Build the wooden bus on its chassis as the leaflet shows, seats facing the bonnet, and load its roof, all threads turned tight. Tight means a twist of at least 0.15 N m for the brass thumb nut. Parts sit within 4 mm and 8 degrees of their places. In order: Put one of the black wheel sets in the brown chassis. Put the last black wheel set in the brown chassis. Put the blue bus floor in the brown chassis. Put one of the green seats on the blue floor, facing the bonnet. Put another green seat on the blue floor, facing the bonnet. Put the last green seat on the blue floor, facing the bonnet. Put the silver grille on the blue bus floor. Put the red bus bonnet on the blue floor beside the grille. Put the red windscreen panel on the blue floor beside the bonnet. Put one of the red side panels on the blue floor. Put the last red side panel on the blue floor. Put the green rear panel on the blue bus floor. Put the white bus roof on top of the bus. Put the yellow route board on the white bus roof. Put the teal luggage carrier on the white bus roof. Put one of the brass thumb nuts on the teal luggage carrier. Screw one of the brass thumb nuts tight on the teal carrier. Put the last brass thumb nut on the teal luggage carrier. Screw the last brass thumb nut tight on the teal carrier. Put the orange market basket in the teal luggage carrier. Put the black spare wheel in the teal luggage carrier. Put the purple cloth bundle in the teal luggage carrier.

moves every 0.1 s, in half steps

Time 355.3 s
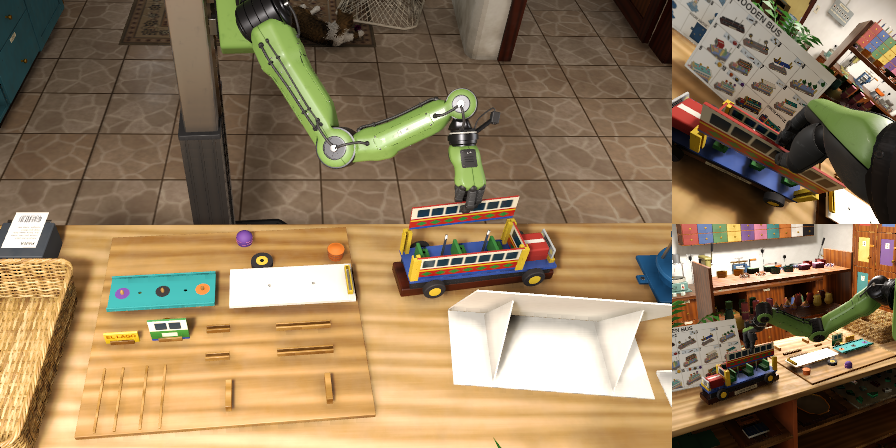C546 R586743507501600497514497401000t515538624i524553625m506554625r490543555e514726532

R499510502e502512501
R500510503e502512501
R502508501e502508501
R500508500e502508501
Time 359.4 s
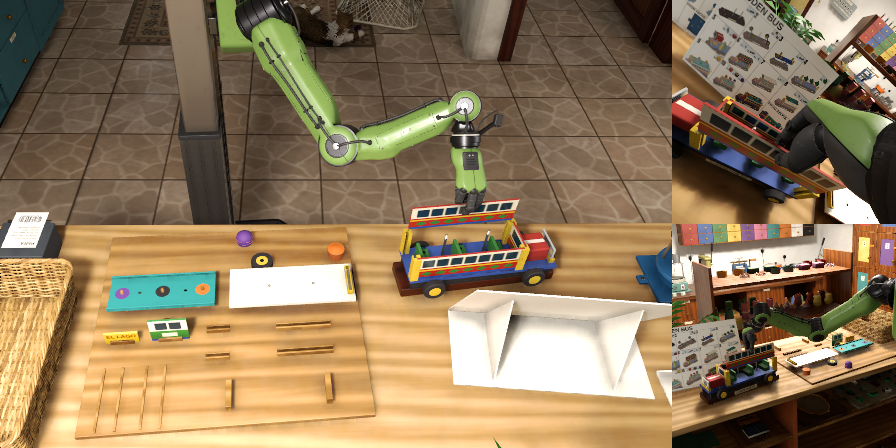C546 R587744507498600500513500401000t514538624i524553625m506554625r490543555e516725533

hold
hold
R498498499
R500498497498500499500
hold
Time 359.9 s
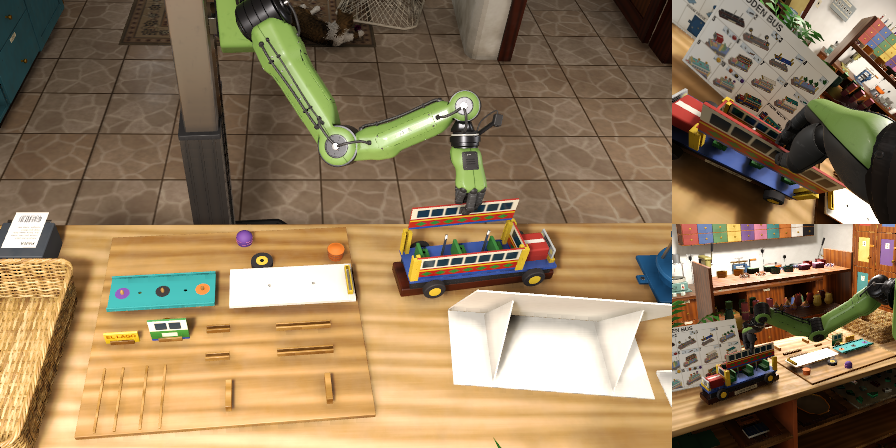C546 R586743507499600499513499401000t514538624i524553625m506554625r490543555e515725533

hold
hold
hold
R499500502
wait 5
R499504502
R499506502e500506500
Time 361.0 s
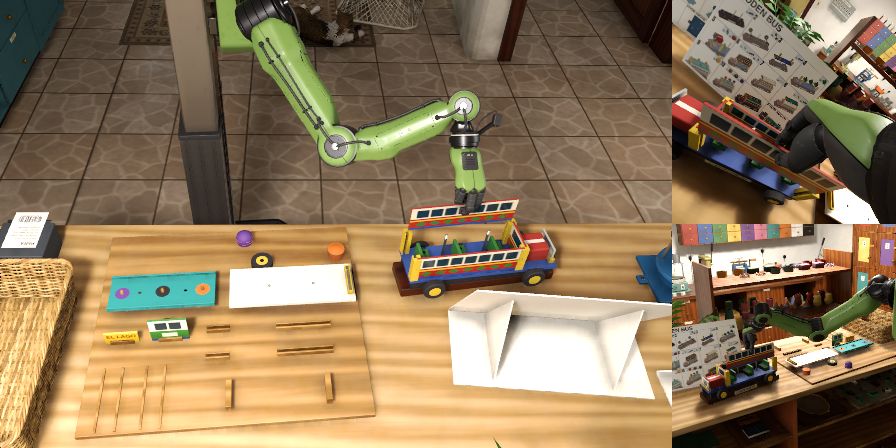C546 R586744507499600499513499401000t514538624i524553625m506554625r490543555e515725533

R502508501e502510501
R502506501e503510500
R500506500e500508500
R500506500e500506500
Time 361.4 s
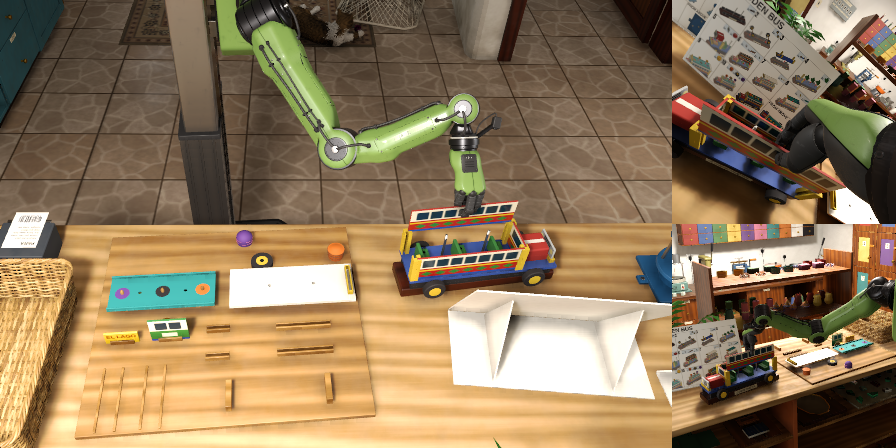C546 R586746507499600499513499401000t514538624i524553625m506554625r490543555e515727533

R500504500e500504500
R499502502
hold
hold
R500500500
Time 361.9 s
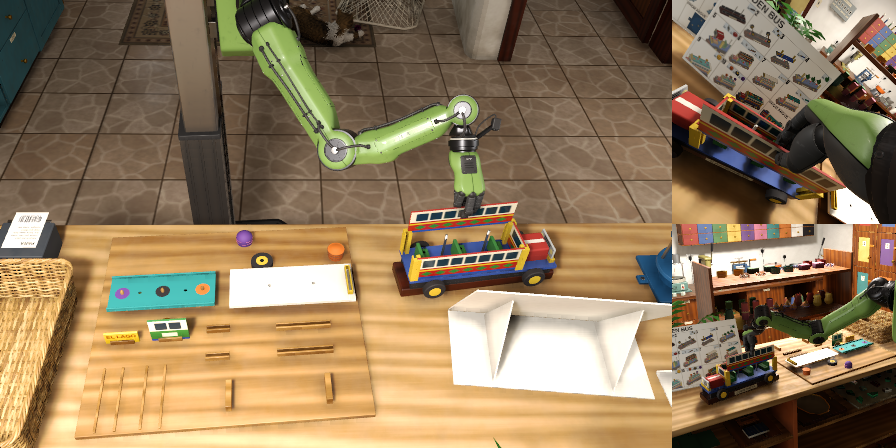C546 R586746507499600499513499401000t514538624i524553625m506554625r490543555e515728533

R500508500e500508500
R500522500e500524500
R500540500e500538500
R500550500e499544502
